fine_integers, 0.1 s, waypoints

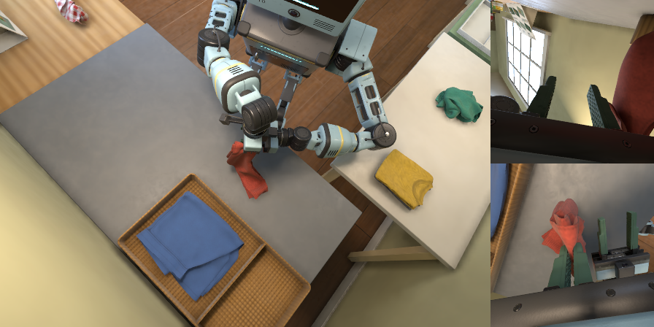R 602 16 225, 1 1 -100, -94 -33 -1, 6. L 520 -13 135, 32 -95 -1, 95 32 2, 45. Base. Camera 981 25 1041, -37 0 -93, -34 93 14
60189,1629,22481,-25574,18077,-19,614,52050,-1273,13492,9856,13438,-9505,4521,0,0,0

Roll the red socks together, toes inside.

59354,1334,22574,-25607,18040,-28,298,51989,-1206,13517,9846,13452,-9515,4522,-29,29,-2
